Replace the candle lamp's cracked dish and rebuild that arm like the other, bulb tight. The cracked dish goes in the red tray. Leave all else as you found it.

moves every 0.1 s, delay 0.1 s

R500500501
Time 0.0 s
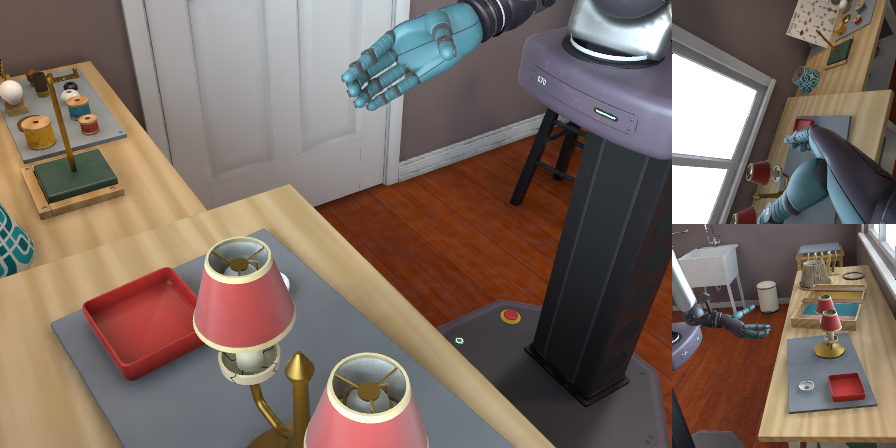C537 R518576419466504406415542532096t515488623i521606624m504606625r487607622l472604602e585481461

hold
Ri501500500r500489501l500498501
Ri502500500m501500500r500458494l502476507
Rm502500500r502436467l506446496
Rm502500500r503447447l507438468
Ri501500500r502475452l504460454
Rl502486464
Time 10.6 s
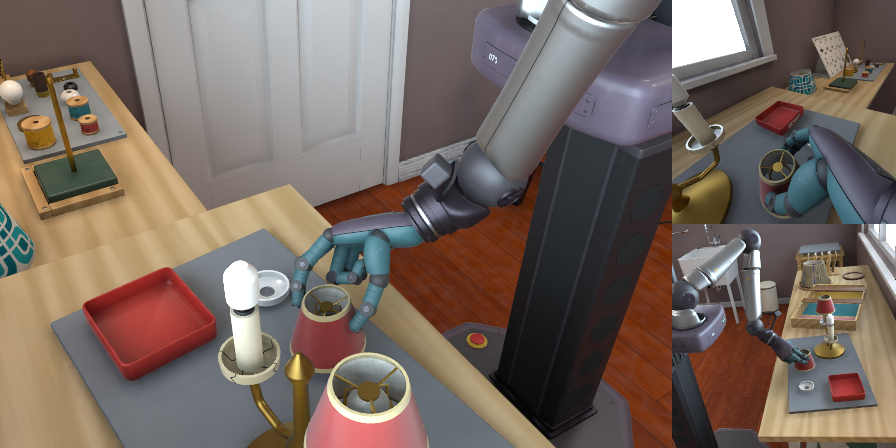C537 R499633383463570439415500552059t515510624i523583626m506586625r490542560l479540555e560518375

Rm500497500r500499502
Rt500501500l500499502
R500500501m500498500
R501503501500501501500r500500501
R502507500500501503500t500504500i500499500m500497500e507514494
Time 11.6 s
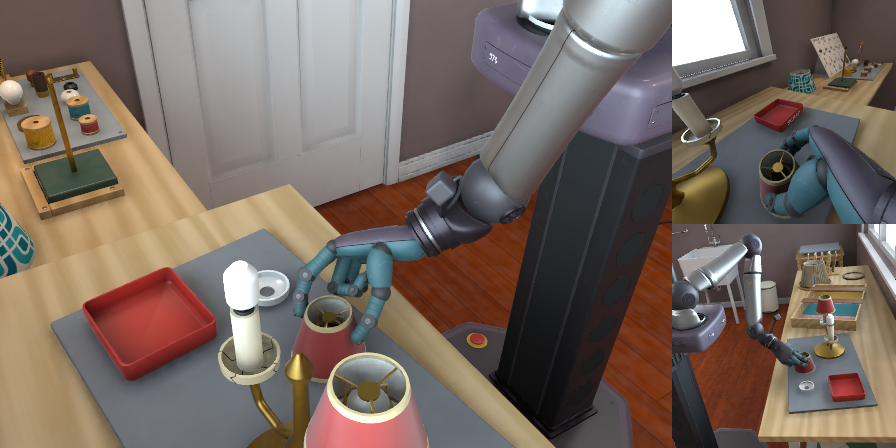C537 R500637383461569440415498553059t515510624i523583626m506585625r490541562l478540556e562523373

Ri500501500m500498500r500500501
Rl501499501
Rt500501500m500499500
Ri500499500m500499500
Rt500499500i500501500m500501500r500500499l500501499
Rt500497500i500503500m500503500
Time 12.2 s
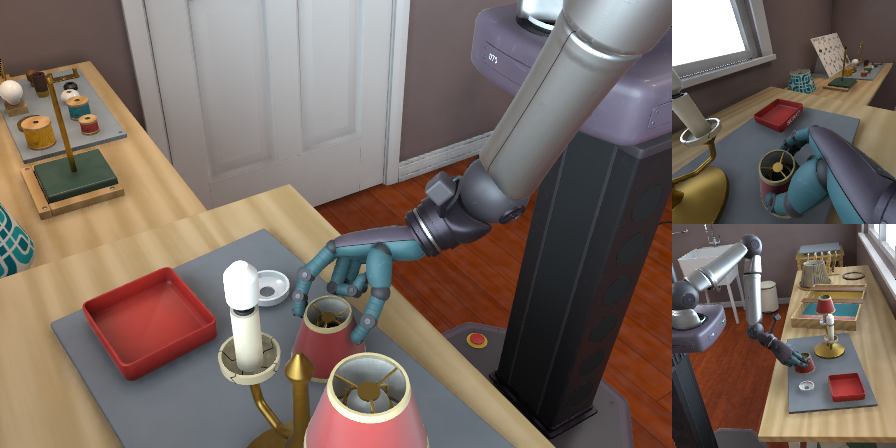C537 R499637383461569440415498553060t515510624i523584626m506585625r490541563l479539557e562524373

Rt500494500i500506500m500505500
Rt500489500i500511500m500510500r500500502l500500501
Rt500491500m500508500
Rl500500502
R501498501r500500502l500500502
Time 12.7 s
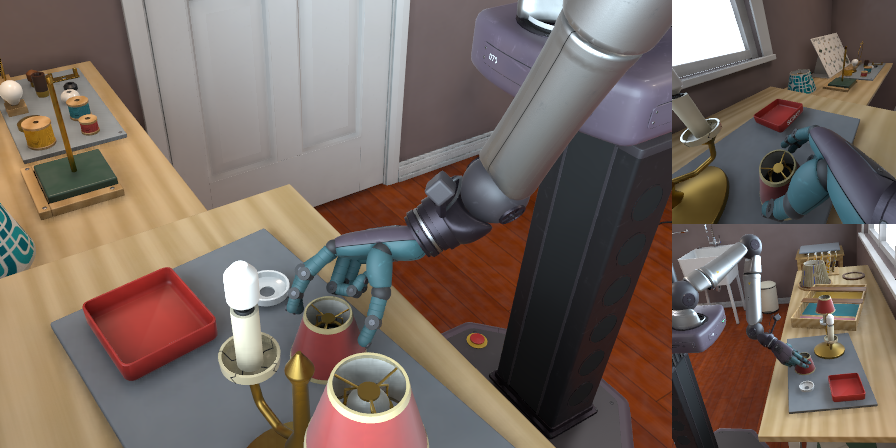C537 R499637383461569440415498553081t515499625i524595626m506595625r490540564l479540557e562524373

R502488504500503499500
R504477507501508499500l500499501
R505469507503518497500
R506469505504526496500l500499501e519449522
R505471501503532493500e498447530
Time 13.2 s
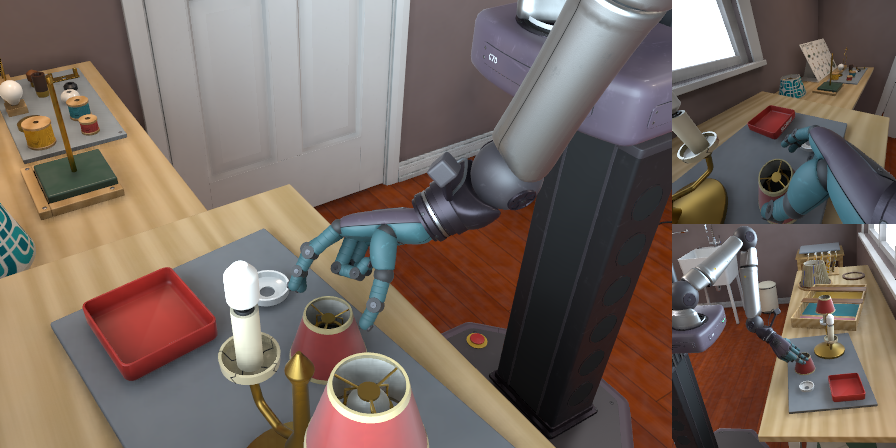C537 R500629385454571447422498563082t515498624i524595626m506596625r490540566l478539559e565515375

R504474499503535492500e475451535
R501474497502537491500e464459535
R500475496502538490500
R499476494501539490500
R498477493500539490500
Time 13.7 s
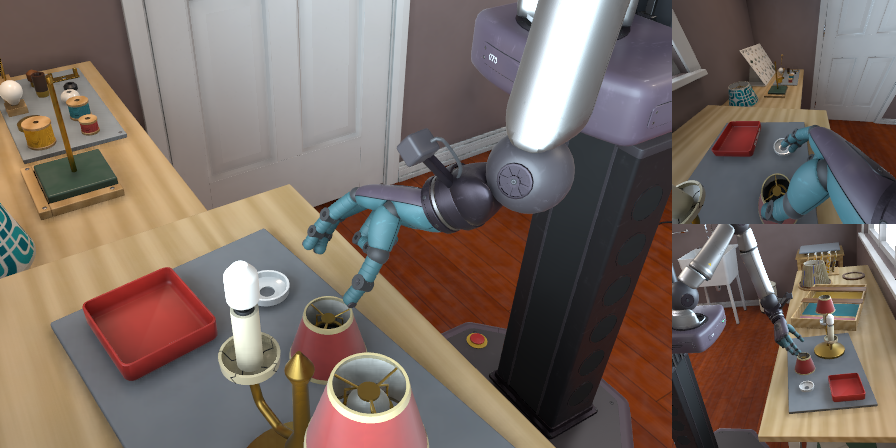C537 R500618385442578477464501593082t515498624i524595626m506596625r490540566l478539560e558496389

R497478492499539490500
R495478491498538490500
R494479491497538490500
R493480490496538491500
R492482490495539492500e462511514
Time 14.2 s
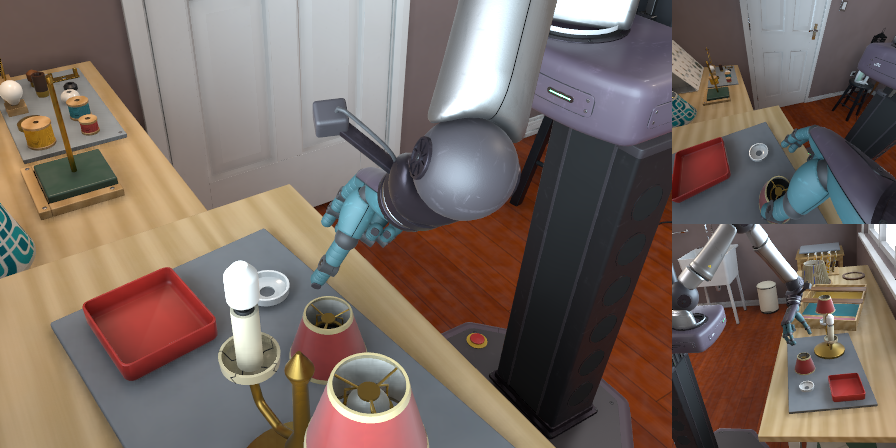C537 R499609382450586507521505598082t515498624i524595626m506596625r490540566l478539560e544493396

R491482489494539493500e453513521
R490483490493538494500e448515528
R489483490493538495500e449516531
R490483490492538496500e452518533
R490484489492538496500e455518535
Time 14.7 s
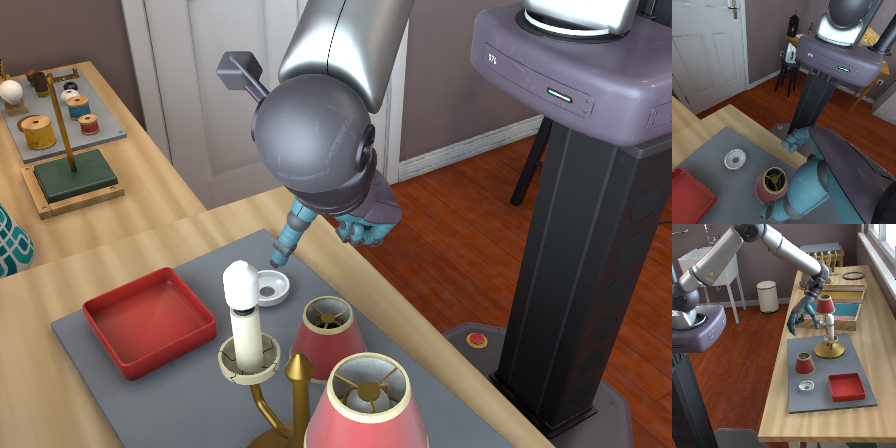C537 R496602378468592523572508569082t515498624i524595626m506596625r490540566l478539560e526498405

R489485489491538497500e459518537
R489485489491538498500e463517539
R489486489491538500500e467517541
R489486488491538501500e471515542
R489486487491538502500e474515543
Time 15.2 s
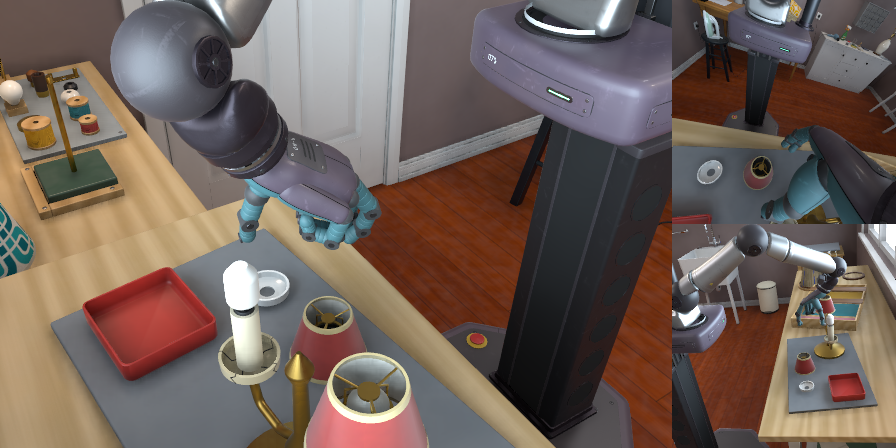C537 R492596372484596524598511518082t515498624i524595626m506596625r490540566l478539560e508506421

R489486487491538502500e478513543
R489487486491538503500e481513543
R488487486491538504500e484512542
R488487484492538505500e487512539
R487487483493538506500e490511535
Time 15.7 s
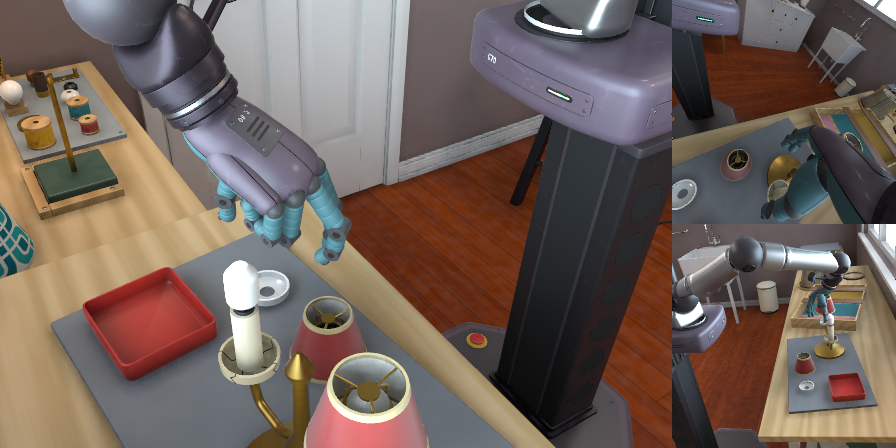C537 R487591366492598518591515461082t515498624i524595626m506596625r490540566l478539560e499511439

R487489481494537507500e492510528
R487490480495536507500e495507522
R489493483496530506500e498503513
R492498487497522504500
R495501493498513503500
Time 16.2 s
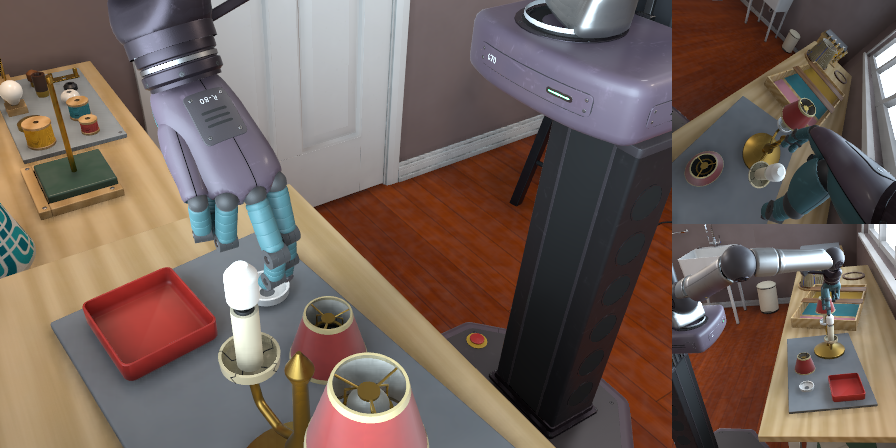C537 R481587357492598515558517420082t515498624i524595626m506596625r490540566l478539560e496514451

hold
hold
hold
R501509500t500502500i500499500m500498500
R502518500t500512500i500489500m500488500
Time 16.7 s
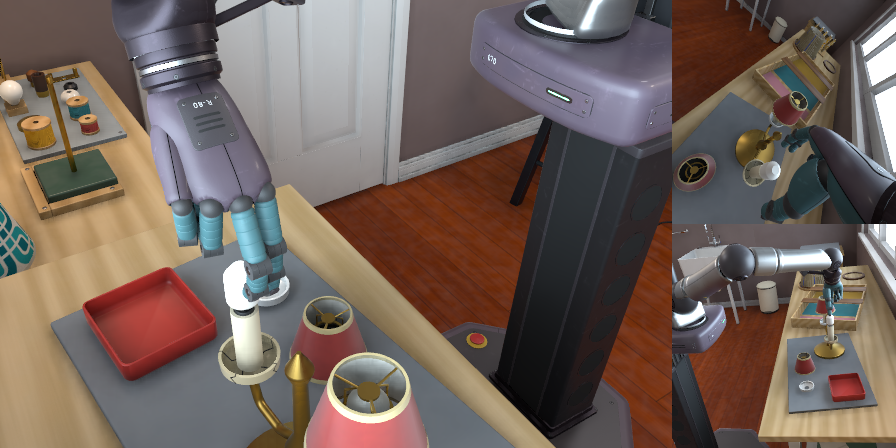C537 R480587356491599514551517416082t515498624i524595626m506596625r490540566l478539560e496514451

R502524499
R501522499t500511500i500490500m500488500
R501518500t500510500i500490500m500490500
R501514501t500508500i500496500m500495500
Rt500503500i500496500m500495500
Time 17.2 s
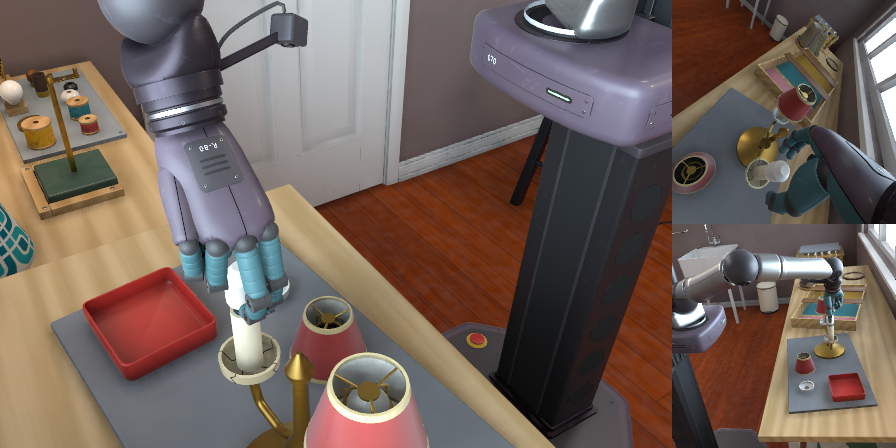C537 R480596355491599515551517416052t515513625i524581626m506579625r490540566l478539560e495517450

R501503501t500502500i500497500
Rl501500499
Rt500504499i500496499m500497499r500500498l501501498
Rt500502500i500498500m500499500r499500500l501500500
Rt500504500i500495500m500495500l500500501
Rt500504500
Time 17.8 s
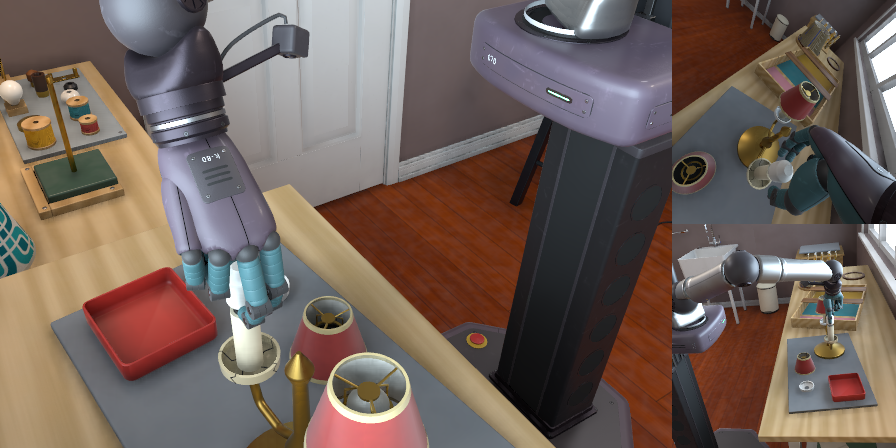C537 R481598355491599515551517416042t515518624i523575625m506575625r490540565l479539558e494518450

Rt500504500i500495500m500495500r500500501
Rt500504500i500494500m500495500
Rt500504500i500494500m500495500
Rt500504500i500494500m500495500
Rt500504500i500494500m500495500
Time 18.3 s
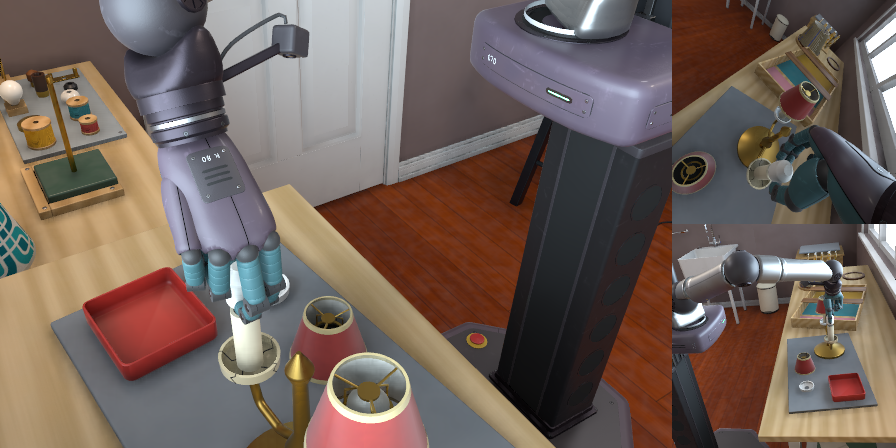C537 R481598355491599514551517416030t515523624i523568626m506568625r490540566l479539560e494518450

R500500501t500504500i500499500m501500500
Rt500506499i500496499m500497499
Rt501519494i499490496m500491496r500500497l500500498
Rt503531488i498483494m499485493l501500497
Rt503533486i497481493m499483492r500500497
Rt503533487m499483493r500500497l501501497
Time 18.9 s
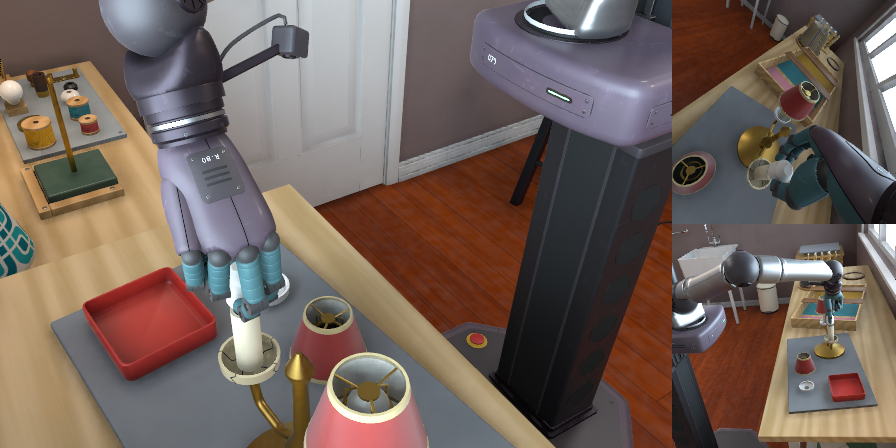C537 R481598355491599514551517416023t516528624i524565625m506565625r490540564l479539558e494519450

Rr500500497
Rl500500498
Rt504533486r500500497l500500498
hold
Rr500501497l500501498
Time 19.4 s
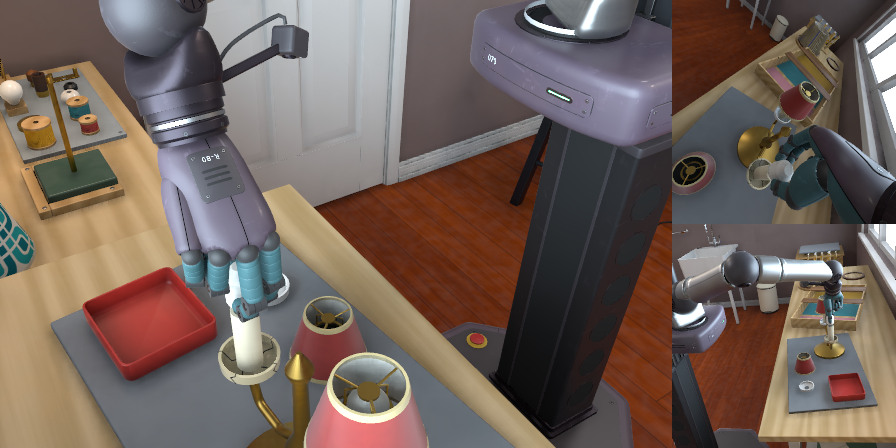C537 R481598355491599514551517416022t515528624i524564625m505565625r490540560l479540554e494519450

hold
Rm500483492r500501498l500501498
R500499501501498500500
R500499501501492500500
R501499501501484501500r500501499l500501499
R501499501500476501500
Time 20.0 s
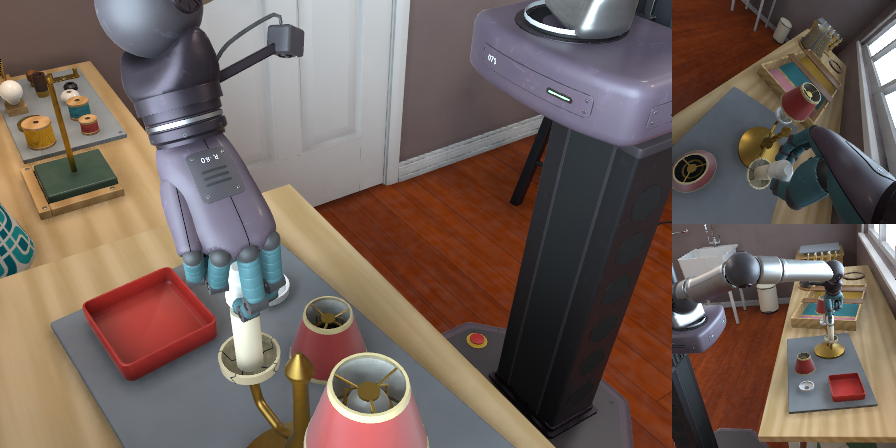C537 R480598355491599514555517418022t517528624i524565625m505565625r490541557l478541552e494519450

R502499501500472501500
R502499502500468500500t499532486i497480493r499501499
R502499502501466500500
R502499503501463500500t495532486m501485493
R502499503501463500500
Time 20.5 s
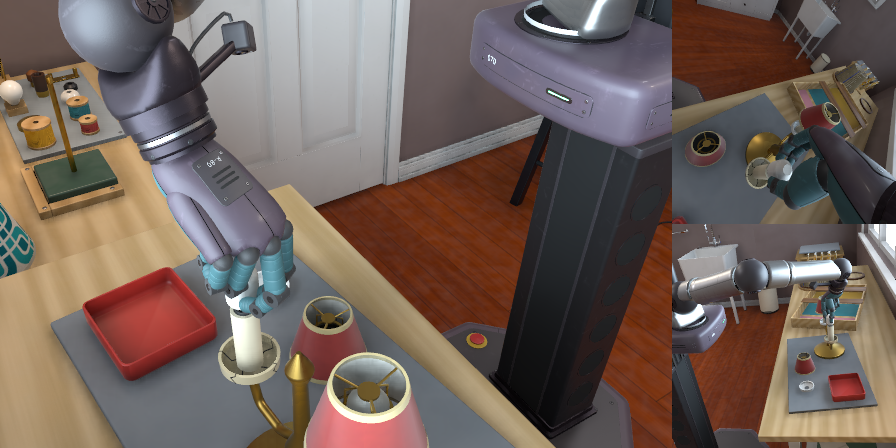C537 R480598355485599508585517450021t521528624i524565625m505564625r490543556l478542551e492526444

R501499502501473500500
Rt499533486i497482494
hold
R500499501500499501500
hold
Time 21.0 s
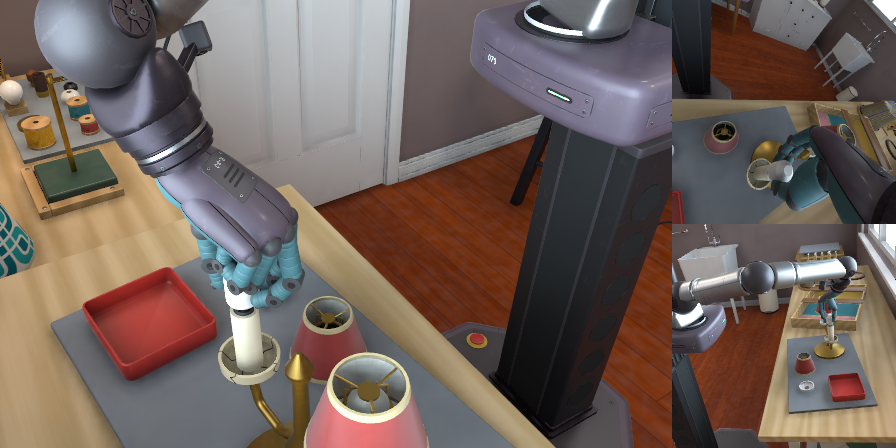C537 R481598355484599504596517477022t514527624i525563625m507565625r490543556l478542551e492529437

hold
R500499501500484501500t503531488i496485494m499484493r500501500
R500499501500467501500t503526491i496487496m499487495
R500499501500449501500t503523492i497488496m499488495
R500499501500441501500t503521494i497489497m499489496
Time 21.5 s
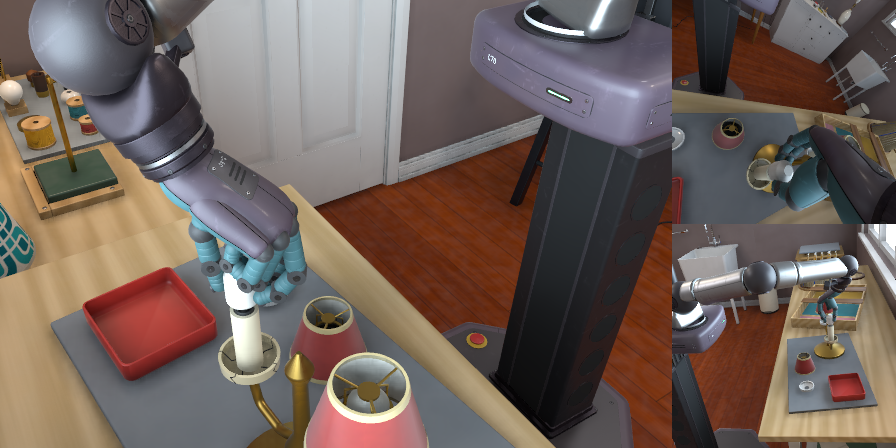C537 R481598355483599500599517499022t514528624i525564626m507566625r490543556l478542551e493530434

R500499501500436501500t502519494m499490496
R500499501500434501500t502518495i497489497
R500499501500433501500t501517495i498489497e513486477
R500499501500433501500t500516496m500491497e513478483
R499499500500433501500i498490497e514470489
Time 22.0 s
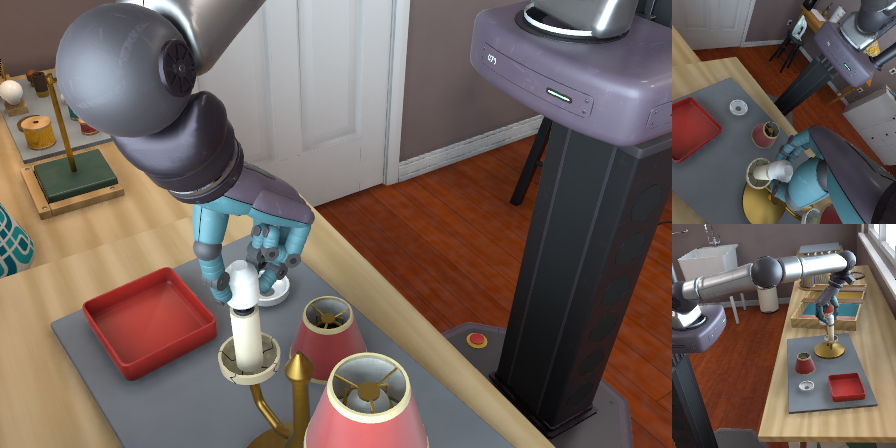C537 R481598355491599486558517580023t516527624i524565626m506565625r490543556l478542551e497530422

R499499500500434501500
R499499500500434501500
R499499500499433501500t500515496
R500499500499433500500
R500499499499433500500
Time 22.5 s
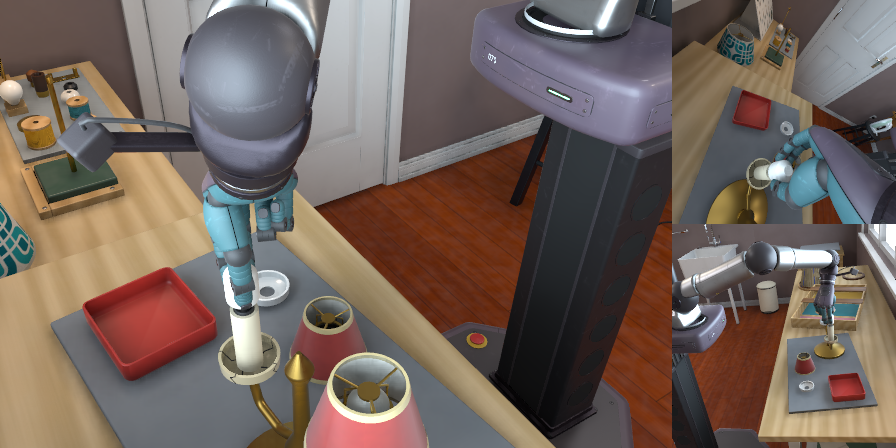C537 R480598355506599484465517592023t515527624i524565626m506565625r490543556l478542551e501519422

R500499499500433500500m500492497
R501499499500433500500
R501499499499433500500
R501499499499434500500
R502499499499434500500
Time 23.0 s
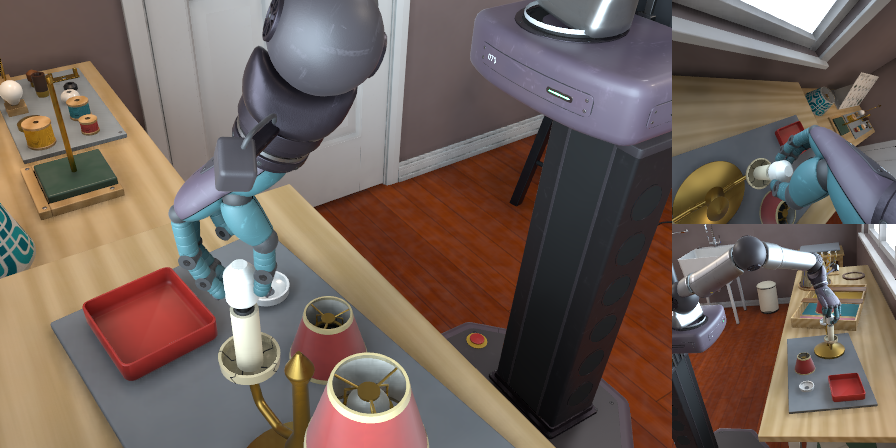C537 R480597355517598497404518522023t515527624i524565626m506565625r490543556l478542551e499512435

R502499500499434500500e489510545
R502499500499439500500
R502499500499447500500
R502499501499465500500
R501499501499482500500
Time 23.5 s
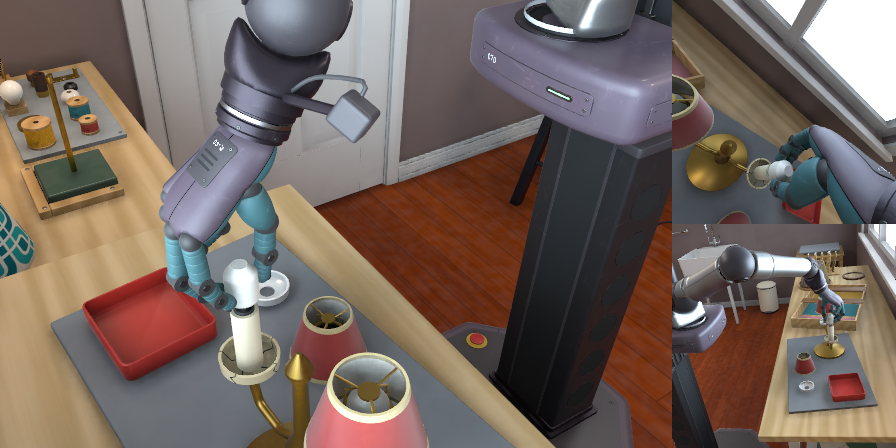C537 R480597355513598511423517439023t515527624i524565626m506565625r490543556l478542551e495515452

hold
hold
hold
Rt500511497i499493498m500494498
R501498502500503500500t500504499i500498499m500498499
R501498502500517499500t500499500i500501500m500501500
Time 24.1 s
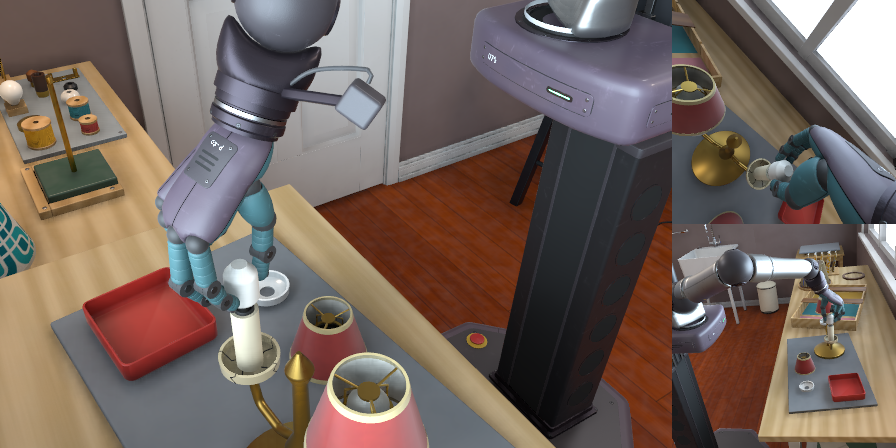C537 R480597355512599512429517432023t515527624i524565626m506565625r490543556l478542551e495516455

R501499502500533499500t500497500i500503500m500503500
R501499502500549500500t500495500i499505500m500505500e508486468
R501499502501559500500t500493500i499508500m500507500r500498503l501498503
R500499502501564501500t500496500i500507499m500506500r500499503l500499503
R500499502500566500500i500503500m500503500r500498507l500499504
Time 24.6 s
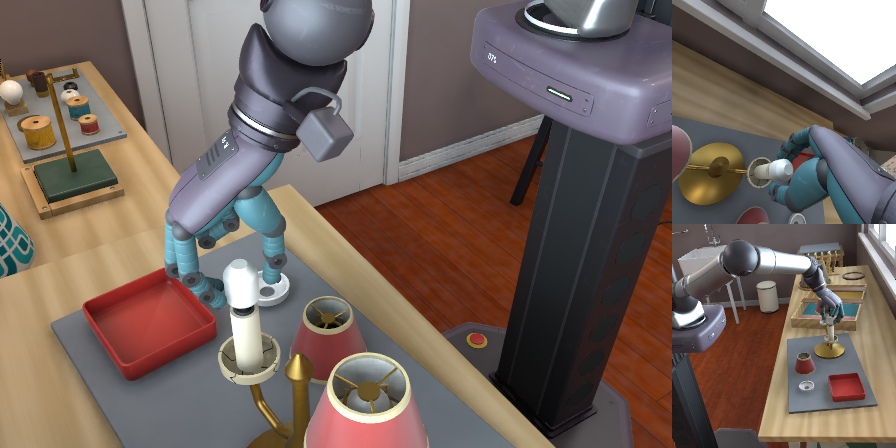C537 R481597355518598503403518483037t515521624i523573626m506572625r490542557l478541552e497512447

R501499502500566501500r500499503l500499502
R502499503500566500500i500498500m500499500r500500502l501498504
R503499502501566500500r500500502e504517462
R503500502500566500500r500501503l501499503
R502500502500566500500r500500502
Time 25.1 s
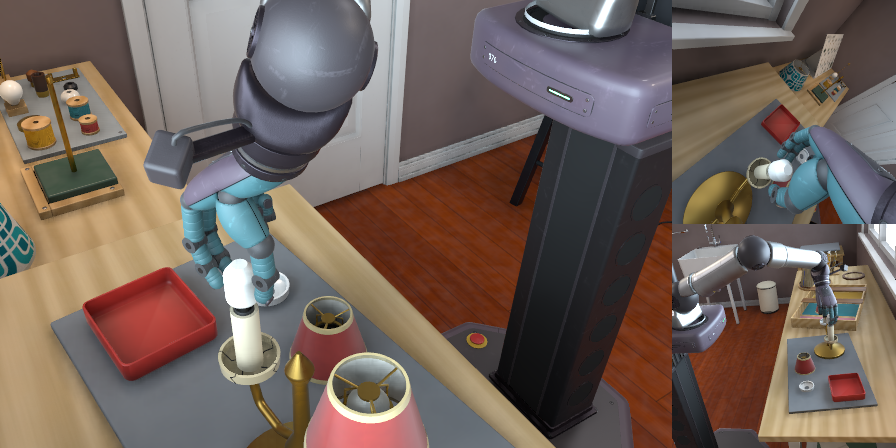C537 R481597355512598487432518572038t515520624i523573625m506573625r490541563l478539557e501513429

R502500502500566500500r500500502l500500502
R502499502500566500500
R502499501500566500500
R502499501500566500500r500499501
R502499501500566499500
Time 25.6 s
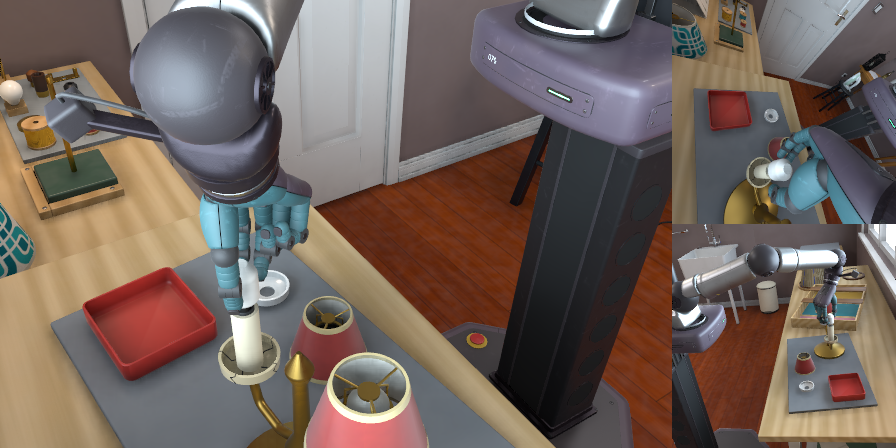C537 R481597355495598483523518596038t515520624i523573625m506573625r490541565l478539560e501521420

R501500501500565499500
R501499500500565500500
R501499500500565500500
R501499500500566500500
R500499501499566500500e488497539
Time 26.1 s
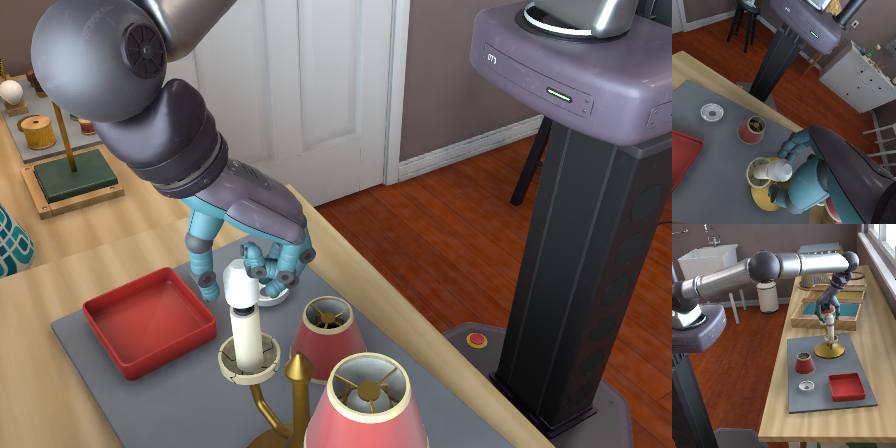C537 R481597355483598494592518535038t515520624i523573625m506573625r490540566l478539560e498525423

R500499501499566500500e489495545
R500499500499566500500e490496548
R500499500499565500500e494491546
R500499500499561500500
R500499501499552500500
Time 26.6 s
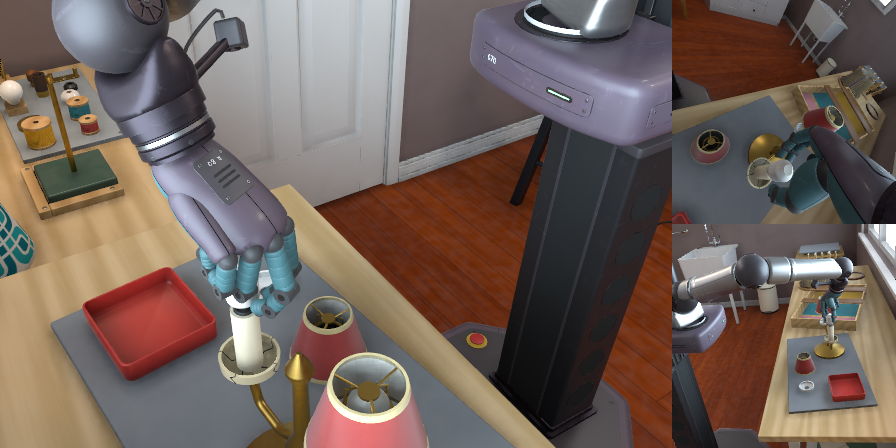C537 R480598355486598511580518443038t515520624i523573625m506573625r490540566l478539560e493523441

R500499501499535500500
hold
hold
hold
hold
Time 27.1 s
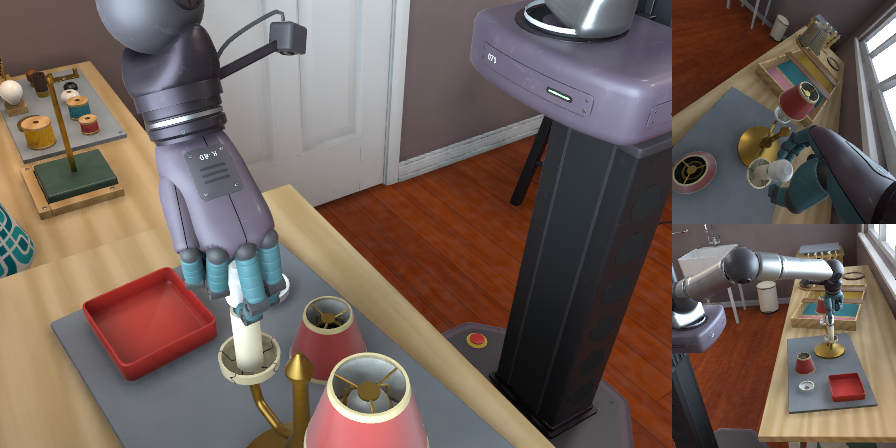C537 R480597355491599515551517416038t515520624i523573625m506573625r490540566l478539560e495516449

R502499501t500505500i500495500m500495500
R502499501500500501500
Rt500505500i500495500m500495500
Rt500505500i500495500m500495500
Rt500504500i500495500m500495500
Rt500499500i500495500m500495500
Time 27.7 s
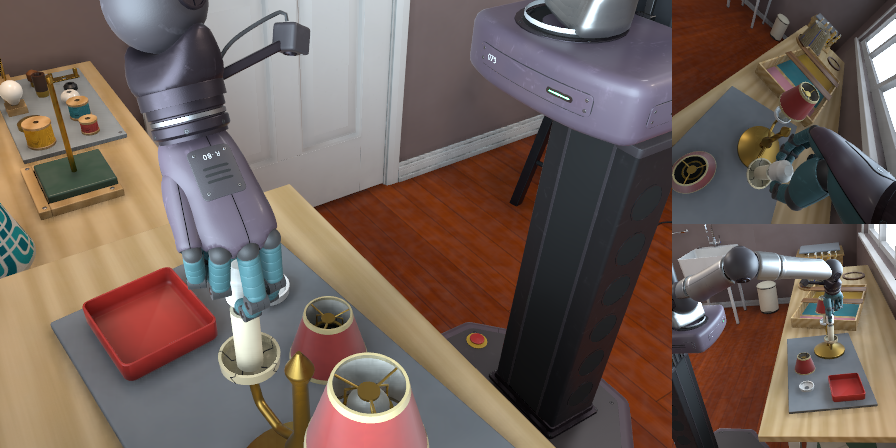C537 R481597355491598515551518416027t515525625i524567625m506568625r490540566l478539560e495516449

Rt500505498i500498499m500498498l501500499
R500499501500497500500t501512497i499496499m500496498r500500497l501501498
R500499502500483500500t501518495i499494498m500494497l501501497
R501499502500467500500t501516496i499493498r500500497
R502499501500451500500i499491497m500492497r500500497l501500497
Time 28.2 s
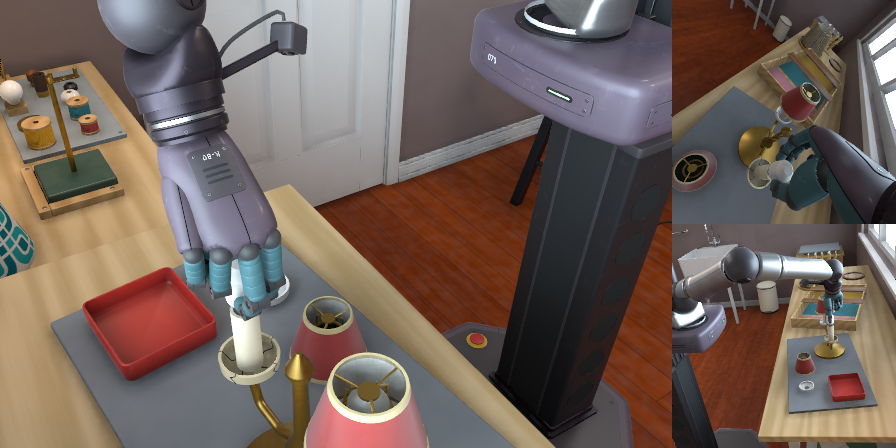C537 R480597355490598514556518419024t516527624i524566626m506566625r490540564l479539558e495517448

R502499502500441500500r500500497
R502499502500436500500l500500498
R501498502501434500500i499492498r500500497l500500498
R501498502501434500500
R501498502501434500500r500501497l500501498
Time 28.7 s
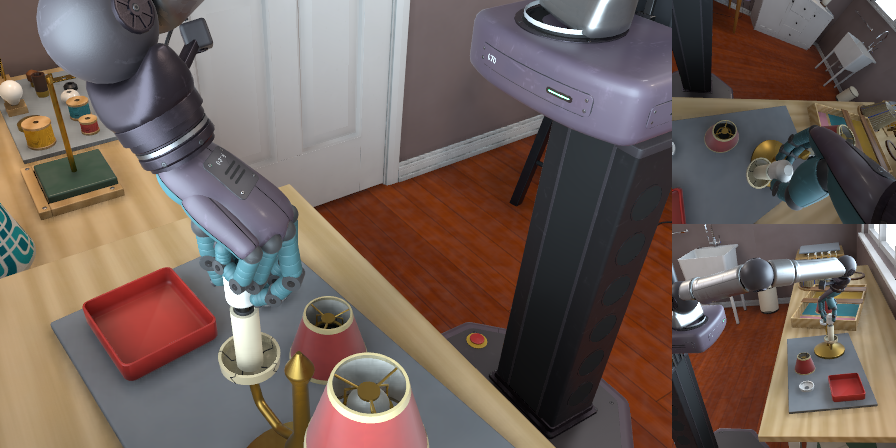C537 R481597355482598502598518487023t516527624i524566625m506566625r490540560l479540554e493528435

R500498502501434500500
R500499502501434501500
R500499502500434501500r500501499l500501498e512488478
R500498501500434501500
R499498501500433501500
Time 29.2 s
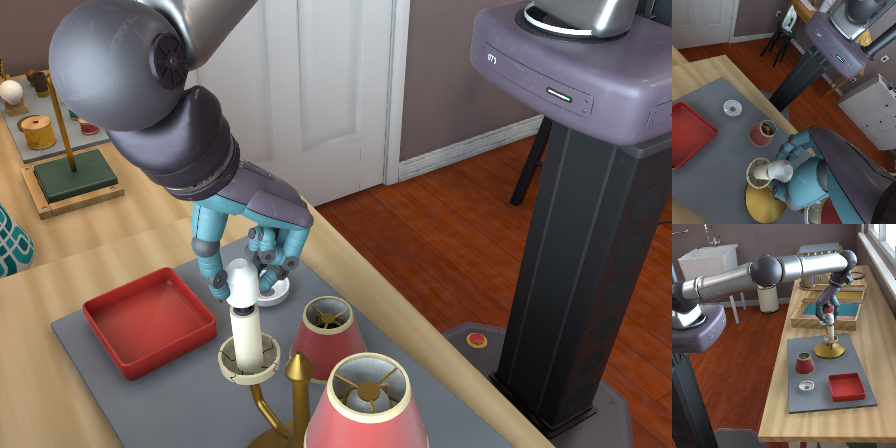C537 R481597355488598487565518574023t516528624i524566625m506566625r490541557l478541552e497528422

R499498501501433501500t499515496r499501499
R499498500500433501500
R499498500500434501500
R499498500500434501500
R500498500500434501500
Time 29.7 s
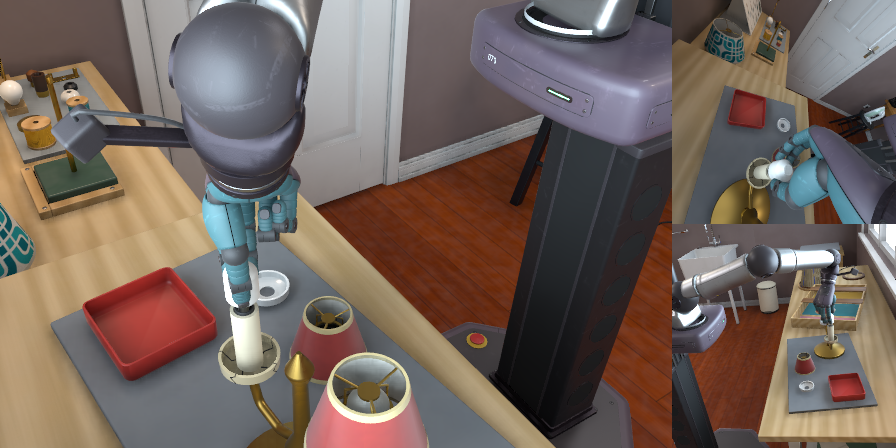C537 R480597355505598483474517595023t516528624i524566625m506566625r490542556l478541551e500520423

R500498499500433500500
R500498499500433500500
R501498499500433500500
R501499499500434500500
R501499500499434500500
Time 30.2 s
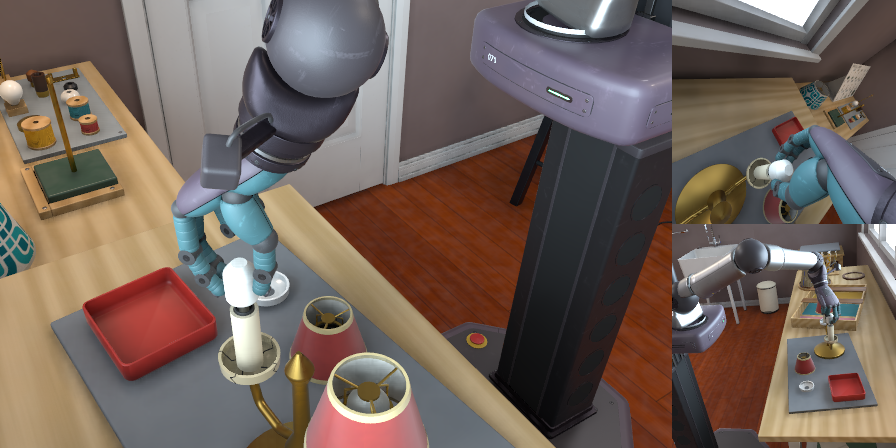C537 R480597355517598495406517530023t515528624i524566625m506567625r490542556l478541551e498513436

R502498500499435500500
R502498500499440500500t502514496m500491497r500501500e490515541
R502499500500448500500
R501499500500465500500
hold
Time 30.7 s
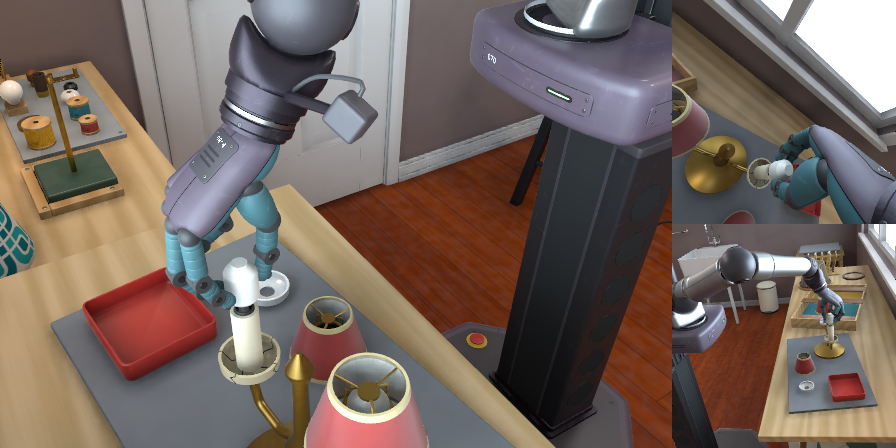C537 R481597355514598510419517444023t515528624i524566625m506567625r490543556l478541551e495516453

hold
R501498501499499500500
hold
hold
Rt501511497i499493498m500494498
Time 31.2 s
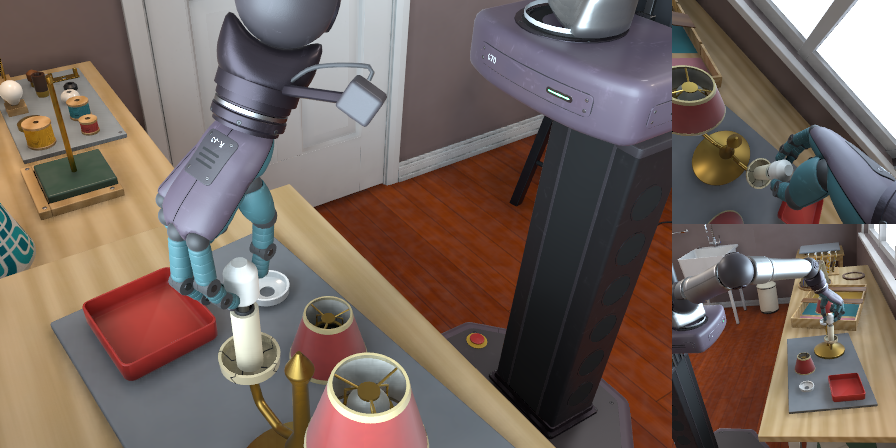C537 R480597355512599512429517431023t515528624i524566625m506566625r490543556l478541551e494518456

R501498501500503500500t500504499i500498499m500498499
R501498501500517500500t500499500i500501500m500501500
R501498501500533500500t500497500i500503500m500503500
R501498501500549500500t500495500i500505500m500505500e508485468
R500499502500559500500t500494500i499507500m500506500r500498503l500500503
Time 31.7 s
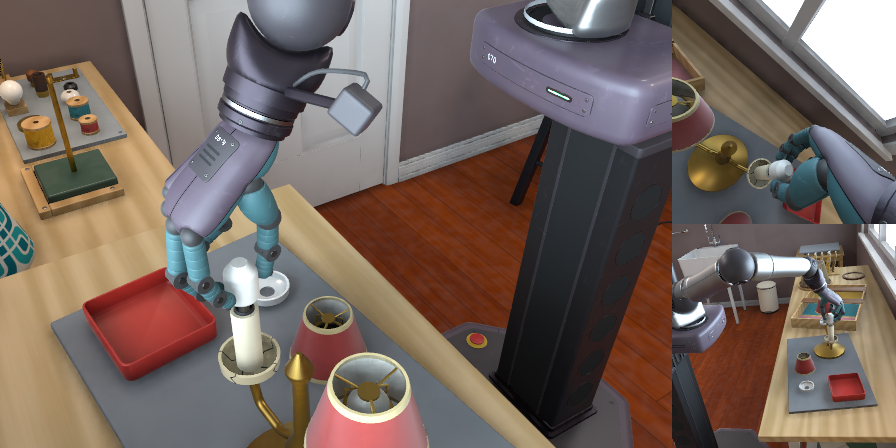C537 R481596355515599508415517450028t515526624i524568625m506569626r490543556l478541551e495516453

R500499503500564500500i499505500r500499503l500499503
R500499503500566500500i500502500m500502500r500498507l501498506
R501499503500566500500r500500504l500499503
R501500502501566500500m500499500r500500504l501498503e505512458
R502500502501566500500r500500502l501499503
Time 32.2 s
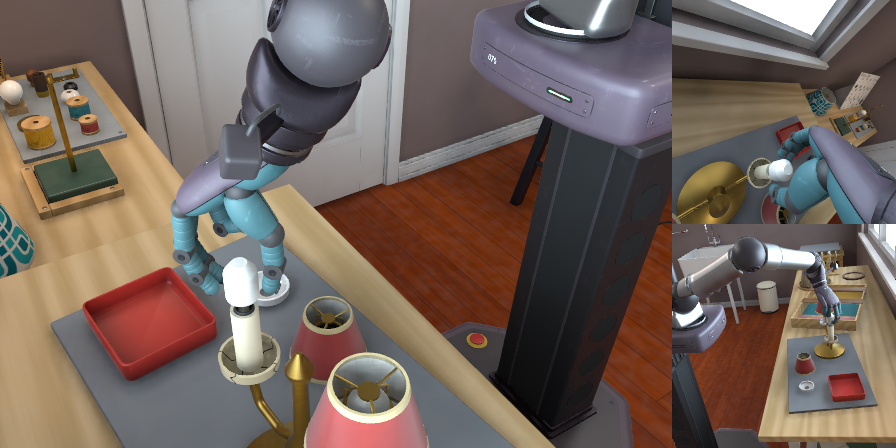C537 R481596355516598492410518540038t515520624i524573625m506574626r490541562l478540556e499512437

R502500502501566500500r500500502
R502500503500566500500r500500502
R502499502500566500500
R502499502500566500500r500499501l500501501
R502500501500566500500r500499501
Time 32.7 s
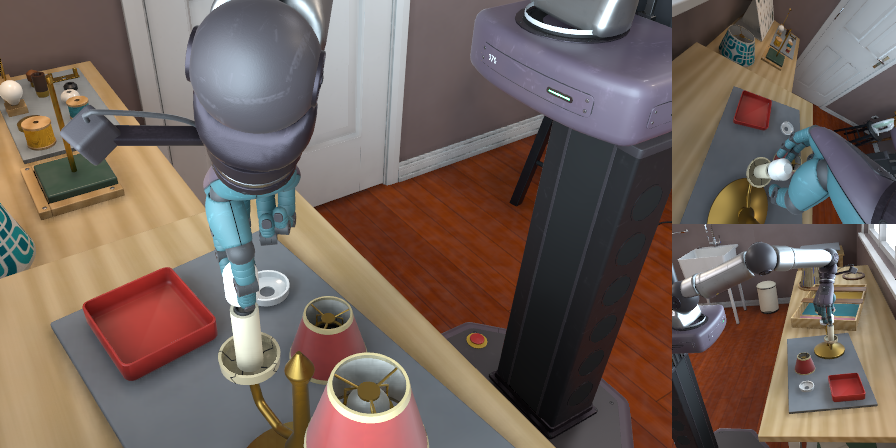C537 R481596355502598483484518597038t515520624i524573625m506573626r490541565l479539559e500519423

R502500501500566500500
R502500501499566500500
R501499501499566500500
R501499501499566500500
R501499501500565499500
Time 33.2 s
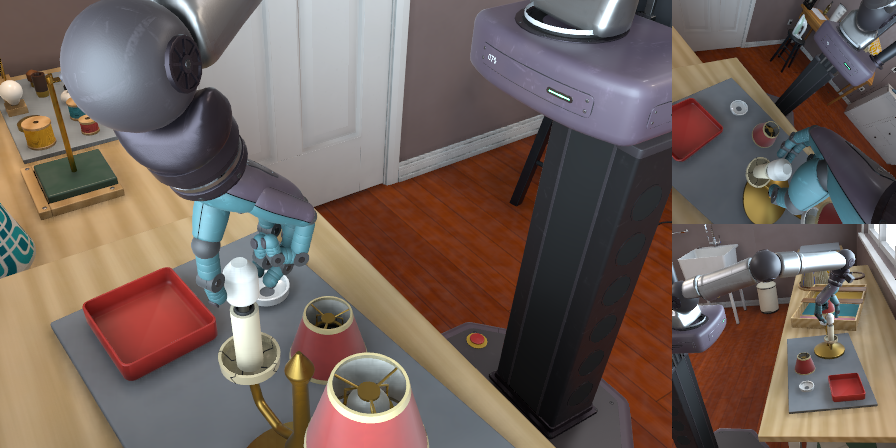C537 R481597355486598488572518567038t515520624i524573625m506573626r490540566l479539560e499525421

R501499501500566499500
R501499500499566500500
R501499500499566500500e491491542
R500499500499566500500e492492546
R500499500499565500500
